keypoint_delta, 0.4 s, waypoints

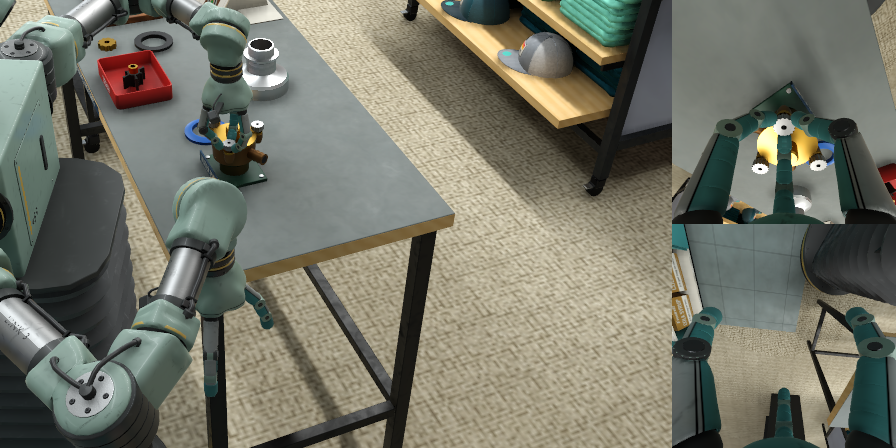R -118 972 894, 0 100 0, -3 0 100, 142, tips 0 -82 147, 71 41 147, -71 41 147. L -154 1055 1493, 0 100 0, -94 1 -33, 20, tips 0 18 146, 15 -9 147, -17 -9 146. Base. Camera 1162, 3 64 77, 100 -5 0

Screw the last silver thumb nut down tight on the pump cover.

R500500500500500500500500500 L501497500520499471477500530t500502500i503498500m498499500 B500500500
